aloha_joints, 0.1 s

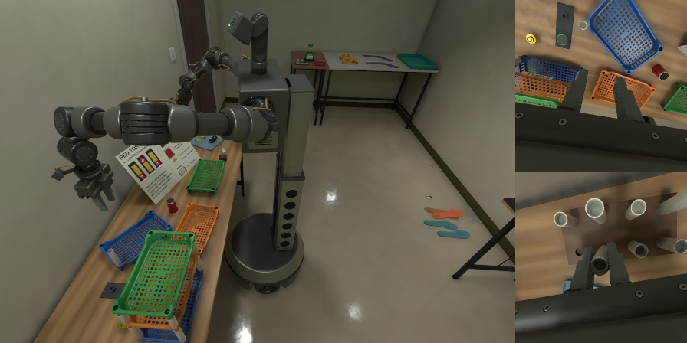R joints 87 64 -120 88 -40 -10 119, 543 -533 98, 34 -4 -94, -12 -99 0, 18. L joints 120 39 -129 82 -75 25 121, 577 412 336, 0 1 -100, -13 -99 -1, 36. Torso joints 814. Base. Camera 135 1001 943, -6 -76 -65, -100 7 1
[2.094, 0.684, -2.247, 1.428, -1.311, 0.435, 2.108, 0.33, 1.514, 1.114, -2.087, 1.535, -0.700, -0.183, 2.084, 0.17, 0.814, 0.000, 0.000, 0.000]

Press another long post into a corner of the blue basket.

[2.094, 0.685, -2.246, 1.429, -1.311, 0.434, 2.109, 0.33, 1.607, 1.151, -2.095, 1.601, -0.766, -0.159, 2.028, 0.00, 0.814, 0.000, 0.000, 0.000]
